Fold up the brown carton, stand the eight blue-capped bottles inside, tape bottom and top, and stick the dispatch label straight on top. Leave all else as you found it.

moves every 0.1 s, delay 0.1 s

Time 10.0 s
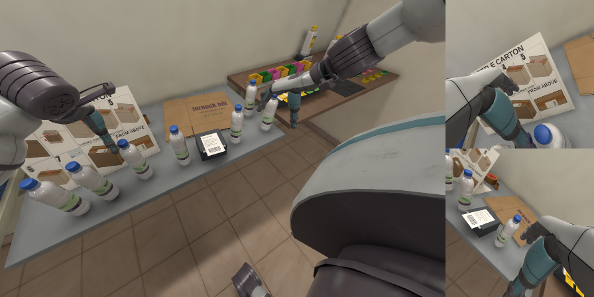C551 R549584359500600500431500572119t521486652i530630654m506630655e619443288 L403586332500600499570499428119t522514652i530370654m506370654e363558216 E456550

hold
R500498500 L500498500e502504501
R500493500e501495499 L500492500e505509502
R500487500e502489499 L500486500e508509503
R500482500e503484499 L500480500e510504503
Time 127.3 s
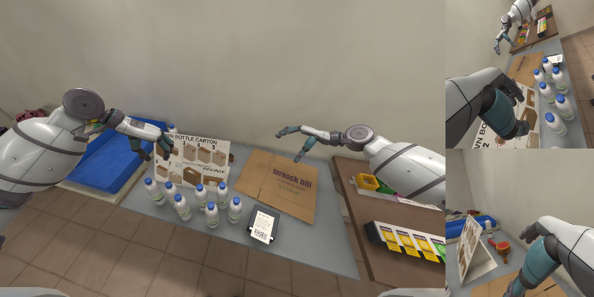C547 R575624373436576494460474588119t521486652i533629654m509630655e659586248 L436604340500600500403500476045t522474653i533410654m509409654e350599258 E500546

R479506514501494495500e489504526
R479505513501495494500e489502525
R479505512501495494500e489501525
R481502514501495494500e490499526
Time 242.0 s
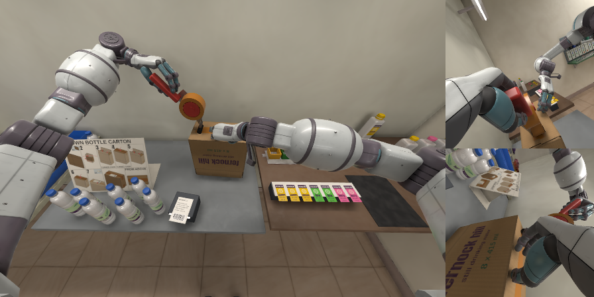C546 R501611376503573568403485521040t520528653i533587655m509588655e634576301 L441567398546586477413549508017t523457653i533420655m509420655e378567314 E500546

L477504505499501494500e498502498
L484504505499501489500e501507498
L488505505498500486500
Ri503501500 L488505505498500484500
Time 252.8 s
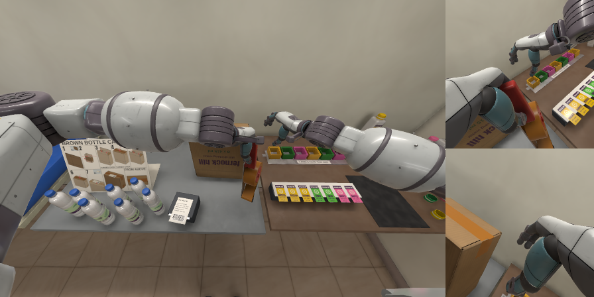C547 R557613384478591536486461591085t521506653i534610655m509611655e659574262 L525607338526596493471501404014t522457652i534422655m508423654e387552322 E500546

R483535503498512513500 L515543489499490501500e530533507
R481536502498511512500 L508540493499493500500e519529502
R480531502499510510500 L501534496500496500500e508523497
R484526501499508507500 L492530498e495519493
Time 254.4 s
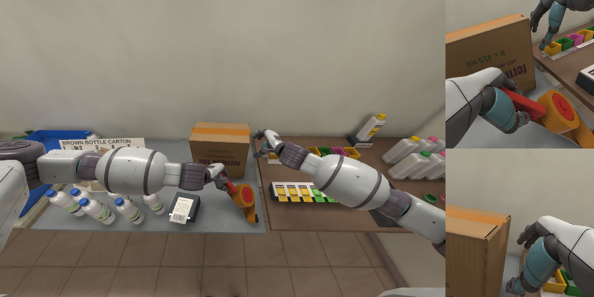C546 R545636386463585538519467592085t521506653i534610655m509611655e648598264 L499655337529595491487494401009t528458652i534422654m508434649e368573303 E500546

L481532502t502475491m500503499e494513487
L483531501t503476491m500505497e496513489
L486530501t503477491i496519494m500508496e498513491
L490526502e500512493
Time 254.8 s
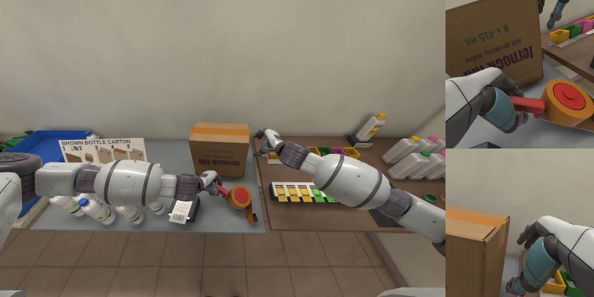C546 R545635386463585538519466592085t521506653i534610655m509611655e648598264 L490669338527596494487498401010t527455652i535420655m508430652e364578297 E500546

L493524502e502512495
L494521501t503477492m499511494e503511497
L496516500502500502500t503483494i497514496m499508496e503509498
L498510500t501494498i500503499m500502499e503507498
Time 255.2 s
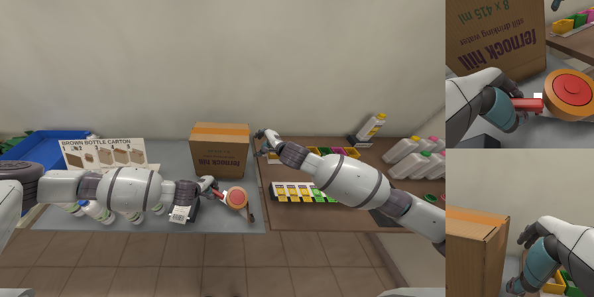C547 R544635386463585538519466592085t521506653i534610655m509611655e647598264 L487679339527596494487498401009t527455652i534422654m508430652e364582294 E500546

L499506500t500501500i501497501m501499501e502505499
hold
Lt500502500i501496500m500498500
Lt500502500i500497500m500498500
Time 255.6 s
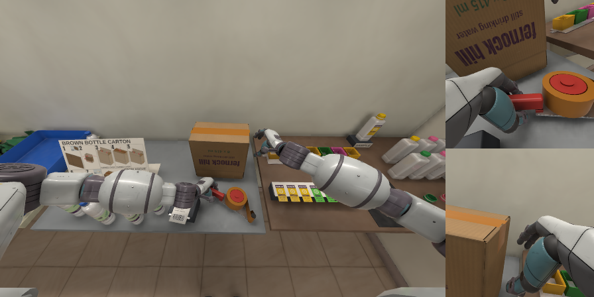C547 R544635386463585538519466592085t521506653i534610655m509611655e648598264 L486683339526597495487499401010t527456652i534421655m509429652e364583294 E500546

L500499500t500503500i500496500m500496500
L498495500t499508501i500494500m500489501
L497489501t497513502i500492500m500483502
L495481501t496515501i499490500m500479501
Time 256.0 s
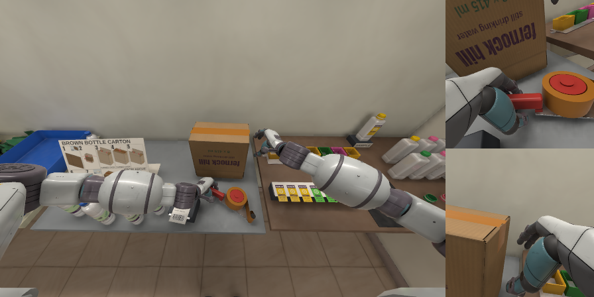C547 R544635386463585538519466592085t521506653i534610655m509611655e648598264 L486682339526597496487499401020t527460652i535416655m509423653e364583294 E500546

L493475501t496514501i499490500m500480500e491483498
L492472500t497513500i499490500m500483499e490480498
L493474501i500494500m500496500e491482498
L495481500i500498500m500504501e493488498
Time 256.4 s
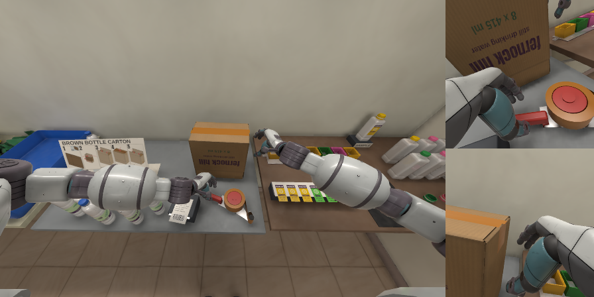C547 R544635386463585539519466592085t521506653i534610655m509611655e648598265 L483671340526597496487500401057t522478653i534403655m509397654e360577293 E500546

L497487500i500501500e496492499
hold
L499498501
L500500500m500501500
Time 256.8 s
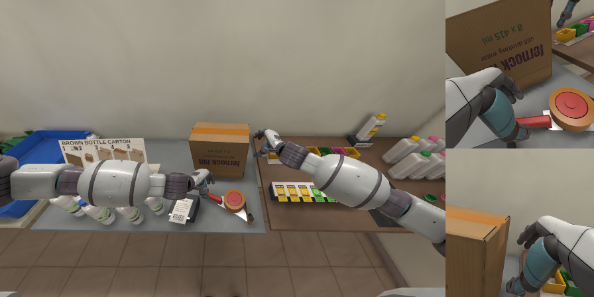C547 R544635386463585538519466592085t521506653i534610655m509611655e647598264 L481665339525597496487499401060t521482653i534402655m509401655e358573292 E500546

hold
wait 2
L500500499
L500499498
hold
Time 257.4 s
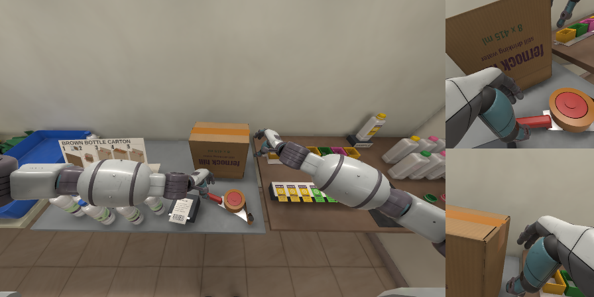C547 R544635386463585538519466592085t521506653i534610655m509611655e647598264 L481665339525597496487499401060t521482653i534402655m509402655e358573292 E500546

hold
hold
L493498503501500500500t500502500i500498500m500498500
L485496507t500506500i500494500m500494500
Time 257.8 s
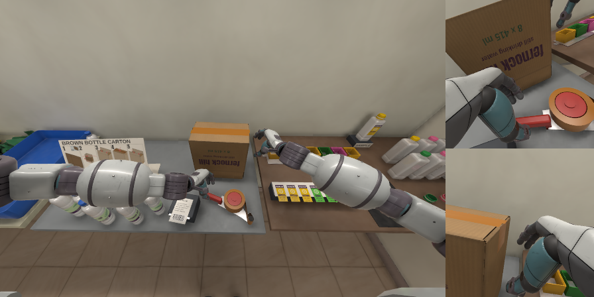C547 R544635386463585538519466592085t521506653i534610655m509611655e647598264 L481665339525597496487499401060t521482653i534402655m509402655e357573292 E500546

L475493513502499498500t500509500i500491500m500491500
L465490518503499498500t500510500i500490500m500490500e478483476
L458487522504499497500e476479473
L455485526505498497500e476479471
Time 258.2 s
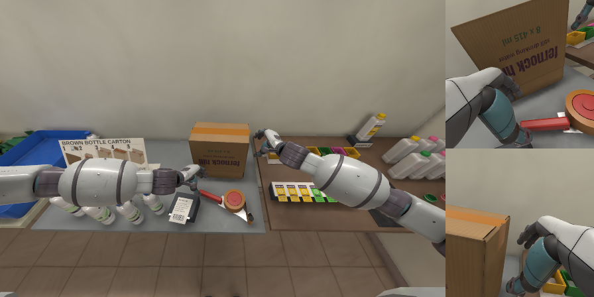C547 R544635386463585539519466592085t521506653i534610655m509611655e648598265 L469662346527596500488503401080t521492653i534391655m509391655e351569285 E500546

L456486528505498497500
L459481532505498496500
L463480535506498496500
L468479537507498496500
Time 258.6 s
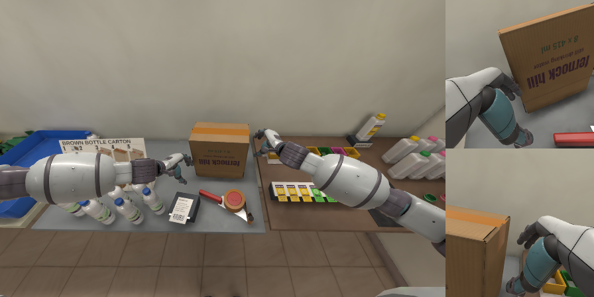C547 R544635386463585538519466592085t521506653i534610655m509611655e647598265 L451654359532594508491511401084t521494653i534390655m509390655e342561273 E500546

L474478539507498496500e495491494
L480476542507498495500e499493500
L489476543507498495500e503499506
L498476543508497495500e506504511
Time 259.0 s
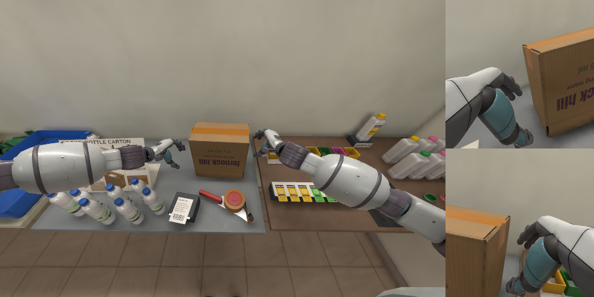C547 R544635386463585539519466592085t521506653i534610655m509611655e648598265 L441644377538591518495522403084t521494653i534390655m509390655e340557270 E500546

L509479539508497496500
L515481535507498496500
L514485525505498497500
L511491515
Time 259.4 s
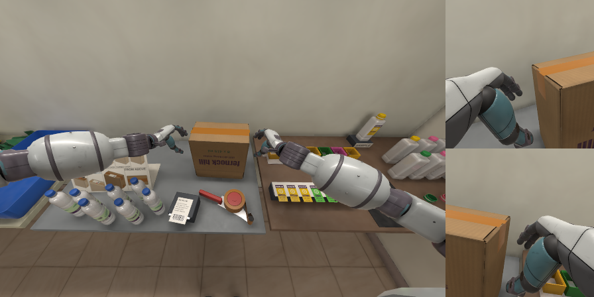C547 R544635386463585539519466592085t521506653i534610655m509611655e647598264 L445635393543586528499532405084t521494653i534390655m509390655e343559276 E500546

L506495507502499499500
L502499502
hold
hold
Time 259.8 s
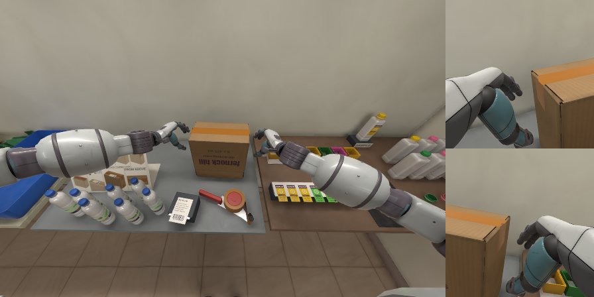C547 R544635386463585538519466592085t521506653i534610655m509611655e647598264 L447633396544585530501533406084t521494653i534390655m509390655e345561278 E500546

R499504500 L502505500
R497509501 L504510499
R493516501 L507518499
R491520502e490513502 L509523499
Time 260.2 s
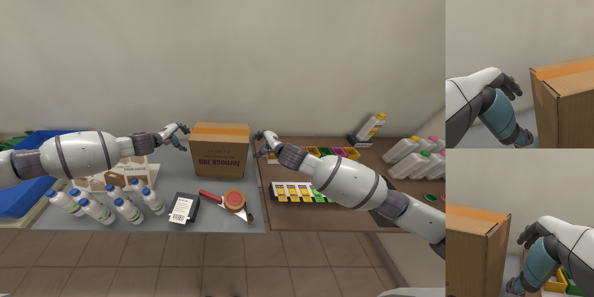C547 R543638386463585538519467592085t521506653i534610655m509611655e647599264 L448636396544585531501534406084t521494653i534390655m509390655e345563279 E500546

R490523502501501500500e489514502 L510526499
R489521502 L510524499
R488516501 L512518498
R488509501 L513510498e507507507
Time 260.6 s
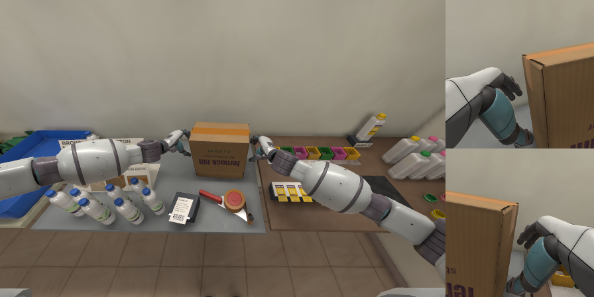C547 R539647387463584539520466592085t521506653i534610655m509611655e642605265 L452647395544585530501533406084t521494653i534390655m509390655e349570280 E500546

R489503502 L512503499e506502507
R490502501 L511502499
R491501500 L509501499
R491501500 L509502499t503501500
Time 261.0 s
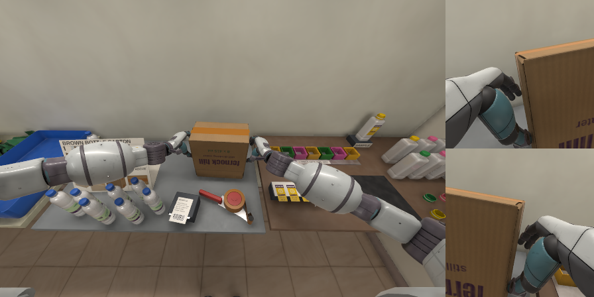C546 R535649388464584540520466592084t518506653i531611655m509611655e639609267 L456648396543585531501534406084t518494653i531389655m509390655e351573283 E500546

Rt504498500i503499500 L508502499i503501500
Rt506498500 Lt506502501
Rt507497501 Lt507503501
Rt508497501i504498500 Lt508503501i504502500
Rt509497501i505498500 Li505502500
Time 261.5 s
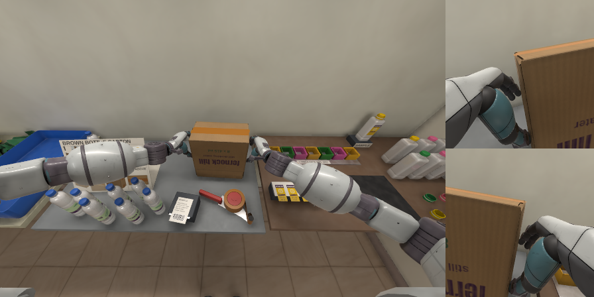C546 R535648388464585540521466592084t517507653i530612654m509611655e638609267 L456648395543585531502534406084t517493653i531388654m509390655e351573284 E500546

Rt510496500 Lt509504500
R493501500500498501500t510496500i506497500 L508501499t510504500i506502500
R493497501497498501500t511496500i506497500 L508498500497502499500t510504500i506503500
R493492502494498502500 L508493500493502499500t510504500
R493485504489498504500t511497500i506497501 L509485502488502499500t511503500e504473516
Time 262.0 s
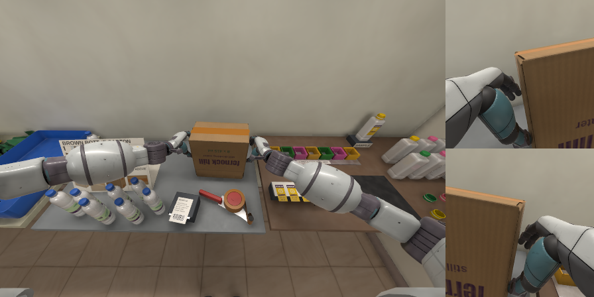C546 R535648388464585538521467592085t519505653i532611654m509611655e639608268 L456648395543585530502532405085t519494653i532389654m509390655e351572284 E500546

R494480505485498505500 L510479503485502499500i506502501e505465520
R494477505483497507500t512499500i506499501 L510477502483502497500t512502501
R493479504483497508500 L509479501481502496500i506501501
R493477505483497508500t513499500 L509477502481502496500t512501501
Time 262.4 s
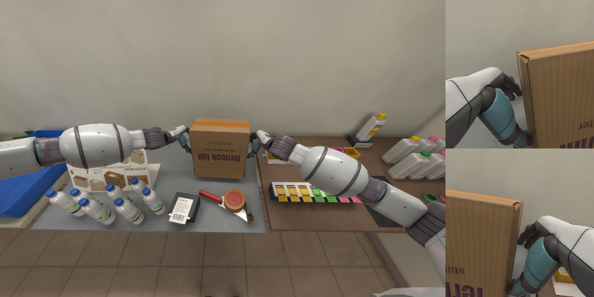C547 R536641389459589521521487597086t519504653i533610655m509611655e640599275 L456641396544589512503512401085t519496653i533390655m509389655e352558290 E500546

R493479505483497509500i506500500e497479521 L509477502482501495500t513501500e513464518
R493480505482498511500t514499501 L509479501481500493500t507501500i503501500m500501500e510483512
R493480505482499512500t514499501 L510480501481499491500t503497500i501502500m500503500e507500508
R493481505481499514500i505499500 L509481499479497489500t503492500i500504500m500504499e506510507
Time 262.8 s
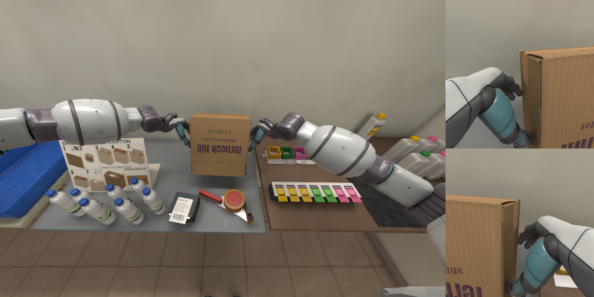C547 R536633391449586498520514597085t519505653i534610655m509611655e640590283 L455632397550586489504485401085t519495653i533390655m509390655e355544296 E500546

R493482505480500516500t514499500 L508481498477495487500t505494501m500502500
R494482504479502517500t514499500i503499500 L508481498478494485500t507497501i503504500
R494485503479504517500 L509484496479492485500t508499501m500498500
R494489502479505517500 L509488494479490485500t509500501i504504501
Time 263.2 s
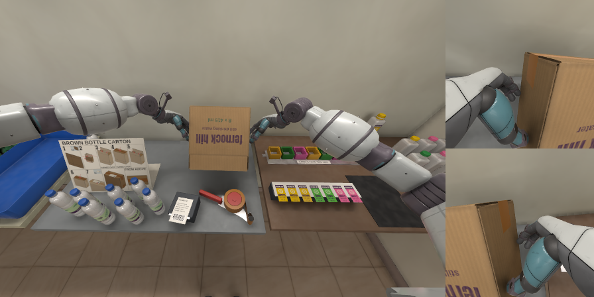C547 R537624392432570476515545588085t521505653i536611654m509611655e638588288 L456624396565569469507454412081t513491653i530387654m509393654e357547298 E500546

R493492501480506517500i501499501 L509490493480488485500t509501501
R492494500480508516500 L510493492481487485500i504503501m500499500
R491496499480510514500t514499501 L510495491482485485500t509502501e496508494
R490497498480511513500i500499500 L511496490483484486500e494506492
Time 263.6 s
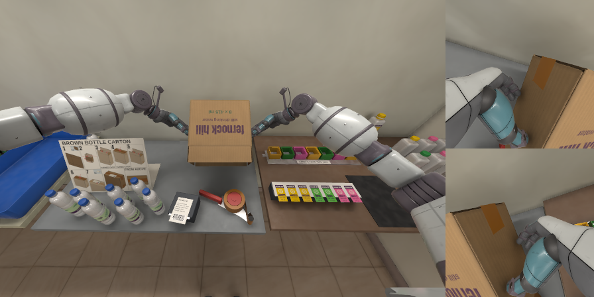C547 R538619393416543467509571570085t521506653i536611655m509611655e635590290 L456619394583543465508428431082t512491652i530387654m509391654e356551296 E500546

R489500496481511512500 L511497489483483487500m500499500e492505490
R489502495481512510500t509500500i499501500 L512500488483482488500e491505489
R488502495480513508500t503505500i498500500m500498500 L513501488483481490500
R488502495480514507500t501509500i498499500m500496499 L514501488483480491500t509501501
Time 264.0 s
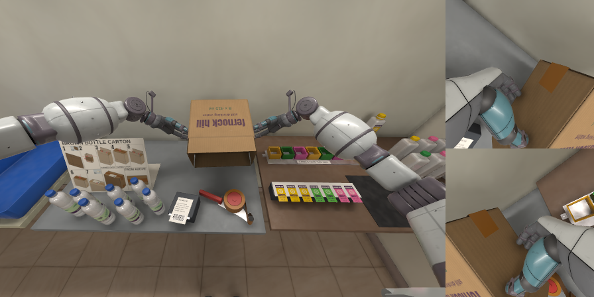C547 R538617393405518473503588547086t521504653i536609655m509611655e635593288 L456617390596518478507411455083t512493652i531388655m509390654e352554291 E500546

R488504494481514505500t502510501i499497500 L514502487483479493500
R488505494481515502500t503507501m500499500 L514504486482479495500
R488506493481515499500t504504501i500498500e506495496 L514504486482479497500
R489507494481515497500t504498501i500502500m500503501e507491498 L514505486482479499500
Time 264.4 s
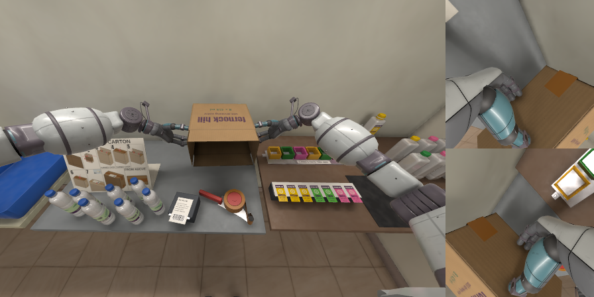C547 R538618393400501491500598520079t518508653i534608655m509607654e636596285 L456618387600503505504402481085t517495653i533389655m509390654e347554284 E500546

R489508494482515494500t503498500i500503500m500503500 L514506487481480501500
R489508494482515492500t503497500m500504501 L515507489481480503500e503471508
R488509494481514491500m500505501 L515508489480481504500e507466514
R487510495481513490500m500506501 L516508490480482505500
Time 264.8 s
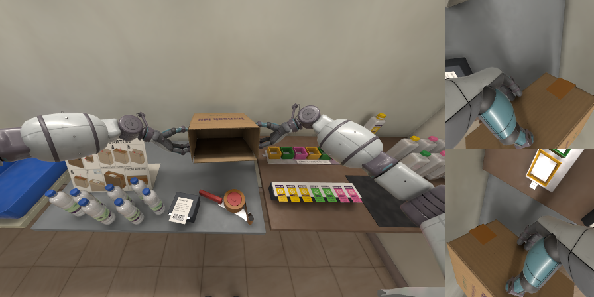C547 R539621393401504512504600492082t523506653i534610655m509607654e640593282 L457622383594505534502400510084t523494653i534390655m509390653e345548281 E500546

R487513496481512489500t497497500m500507502 L515511491479482505500
R487514497481511488500t495496500 L515512493478483506500
R486515497480510488500t493495500m498507502 L514513495478485506500
R487517498479509488500t491494499m498507501 L515515496477487506500e530467536
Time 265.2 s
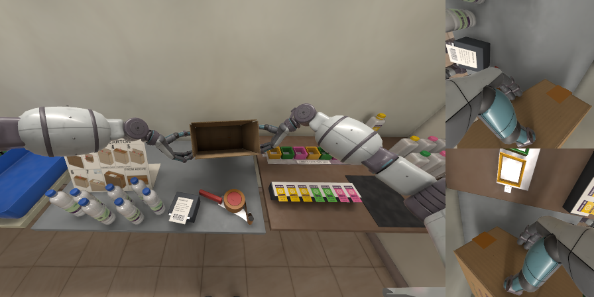C546 R539627392407523527512592463081t528509654i534610655m511609654e640589286 L458628379581524554500408540083t527493653i534390655m510389653e348536286 E500546

R487520499478508487500t490493499m497507501 L514519497476488506500e541458543
R487522501478506487500t488491499m497507501 L513520500475490505500e545464544
R487523502477504488500t487490498 L511521502475492504500e544478541
R487528501476503489500t487489498m496506501 L510526502474494502500e540497537
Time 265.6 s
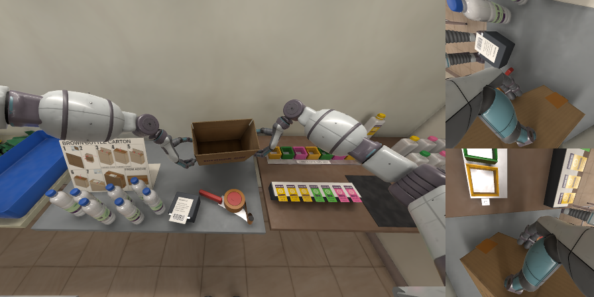C547 R539636393417548528520573435080t527510654i534610655m511610654e632586296 L459637377568548555496427569082t528492654i534390655m511388653e360522300 E500546

R487526503477502490500t486489498 L509524504475496501500e535510532
R489521503480500493500t486489498 L507519504479497499500e527517525
R491519501484500495500 L505517502483498498500
R496511501490500497500t487495498 L502510501489499498500
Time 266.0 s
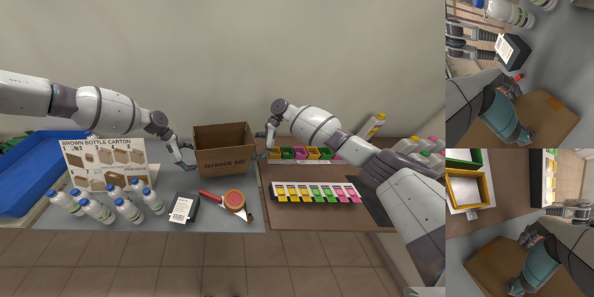C547 R539648393426566512526544414089t523502653i534610655m509613654e618586309 L459648376563567539491456589083t528493654i534390655m511389653e373524312 E500546

R502504501495499498500t490501499m498503501 L498504499494500499500
R510493502t492503500m499501501 L491493498i500502500m499503501
R516481503500499499500t496504500m502496500 L484482497t497497500i500503500
R518474502t505505501m502495499e512476503 L482474496t499500500i500499500m500499500e487483487
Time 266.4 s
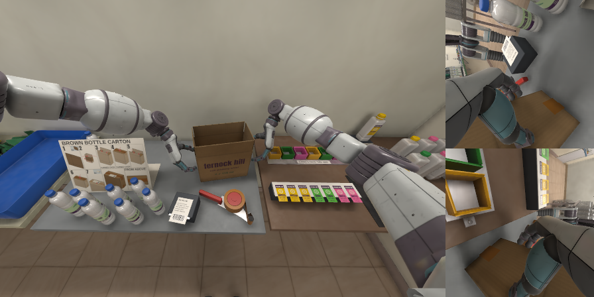C547 R541650393428569505527534410094t512499652i534610655m507616655e613586312 L457649375564570532490466594083t522494653i534390655m509390654e374527312 E500546

R516474501t509505501m502496499e514469504 L484473496t500501500e490480488
R513477503t508504501e512472504 L488477497e493483491
R508485502e506483502 L492485499e496489494
R504494501e503494501 L496494500
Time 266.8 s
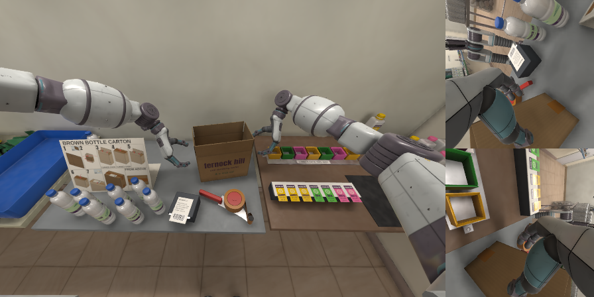C546 R548639395429570505527535410086t519504653i534610655m509611655e618575314 L450638375564570533490466593084t522494653i534390655m509390654e369520308 E500546

hold
R500499500t501500500
hold
hold
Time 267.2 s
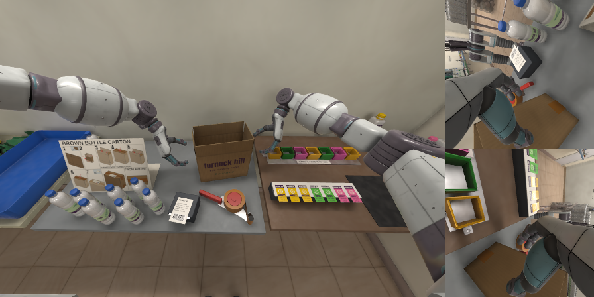C547 R549637395429570505527534410085t521505653i534610655m509611655e619573313 L449637374564570532490466594084t522494653i534390655m509389654e368519307 E500546

hold
hold
R500501500
hold
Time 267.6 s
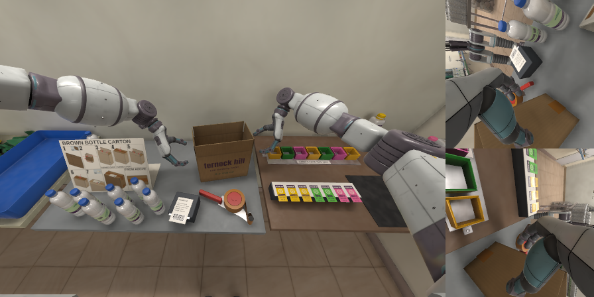C547 R549637395429570505527534410085t521505653i534610655m509611655e619573313 L449637374564570532490466594084t522494653i534390655m509389654e368519307 E500546

hold
hold
R500497501502497501500 L500498500502503498500t500499500m500502500e494506496
R500495502506494503500 L499496500505506495500t500495500i500504500m500505500e485517490
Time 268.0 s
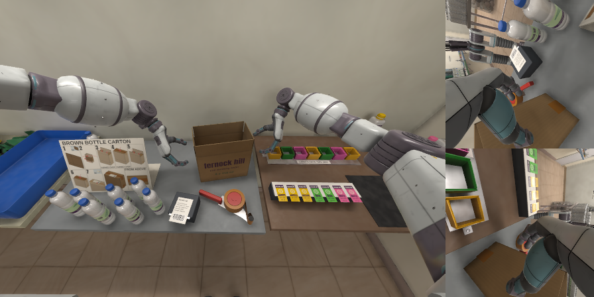C547 R549637395428570505528535410085t521505653i534610655m509611655e619573313 L449636374564570532490466593084t522494653i534390655m509389654e368519307 E500546

R501491503511489506500 L498493500509510491500t500492500i500507500m500508500e476528483
R501488503515485508500 L497489500513514487500t500490500i500510500m500510500e472535478
R502486504518482509500 L496488499516517485500t500489500i500510500m500511500e471541474
R503484505520481509500 L495488499518518484500t500490500i500511500m500511500e475538475
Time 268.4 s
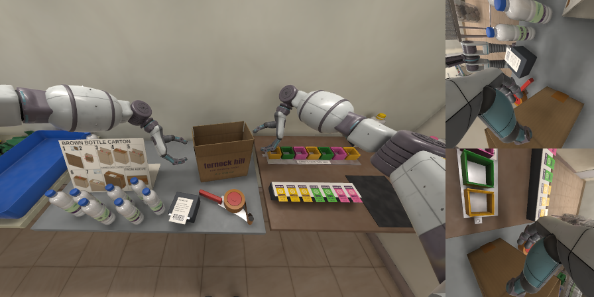C547 R549632396421562503539553424085t521505653i534610655m509611655e622572311 L449632374579555529501453588066t522485653i534399655m509399654e360529300 E500546

R504483505520480509500 L494493495520518485500t500491500i500505500m500505500
R504484503520479508500 L493496492522517487500t500498500i500505500m500505500
R504483502520478507500 L491498489524516489500t500498500i500504500
R504482501520478507500 L489501486525515489500m500501500
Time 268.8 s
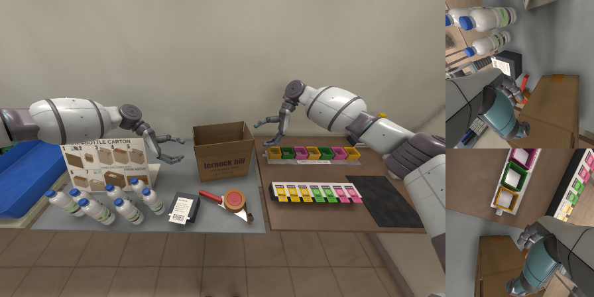C547 R550625397415552494549577458085t521505653i534610655m509611655e628571307 L447628371594530518510427568048t522477653i534407655m509409654e350541290 E500546

R504483499519478506500 L489503485526515489500t500490498i500506499m500504499
R504483499520478505500e513493490 L489503485526515490500t500498500i500501500m501500500
R504483498520477504500 L489502486526515490500i500499500
R506483497519477503500 L490502486525515490500m500498501e489510479
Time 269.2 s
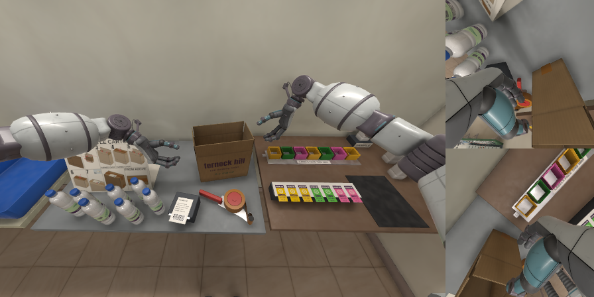C547 R552617397415548479549587500085t521505653i534610655m509611655e633569303 L443628364599511503509406533040t522472653i534412655m509411654e343548279 E500546

R506486496519477502500 L490502486525515492500e491508481
R507485496519477502500 L490501487526515493500e492507482
R507483495519477501500 L490498487526515496500
R507487494519477500500 L491500486526515500500
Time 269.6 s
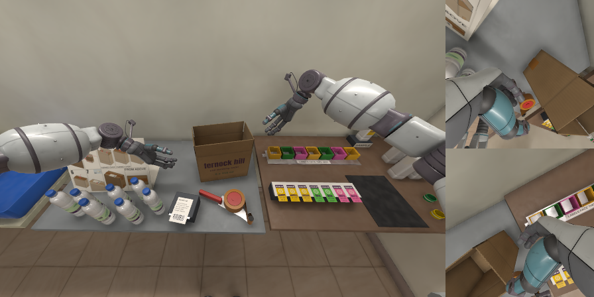C547 R555610395423554465539582541085t521505653i534610655m509611655e638567299 L438628358598502483501400493044t522474653i534410655m509409655e339552271 E500546

R507486494519476499500 L492498486527515502500
R508486494519476498500 L492497487527515503500
R508487493518477497500 L491498486527515504500
R508487493518477497500 L491497486527514505500
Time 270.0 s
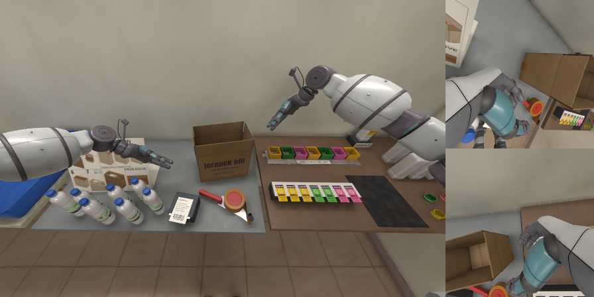C547 R559605392439567458520565574085t521505653i534610655m509611655e642565294 L434628351592517464499411455044t522474653i534410655m509409655e336552263 E500546

R509487494519476496500 L492497485527514504500
R509489494518476495500 L492497485527515504500e492494479
R510488494518477494500e511492489 L492497485526516505500e493493480
R510488495518477494500 L493496485525516506500e494494480
